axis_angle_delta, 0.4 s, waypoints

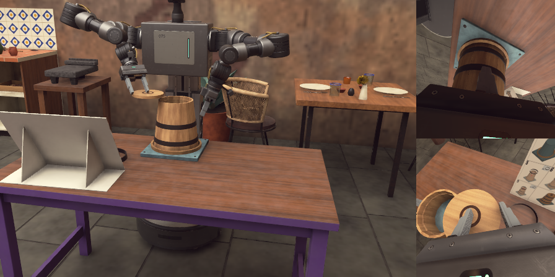R 547 -51 1026, 54 46 -71, 66 -75 1, 59. L 454 213 916, 7 -36 -93, 98 20 0, 0. Base. Camera 2126 506 1380, -93 -15 -33, -16 99 2

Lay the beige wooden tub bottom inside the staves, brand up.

right position: -2.7 7.4 0.3; rotation: -0.48 -0.55 0.68 2.4; gripper: 5.0
left position: 0.0 0.0 0.0; gripper: 0.0
base: 0.0 0.0 0.0
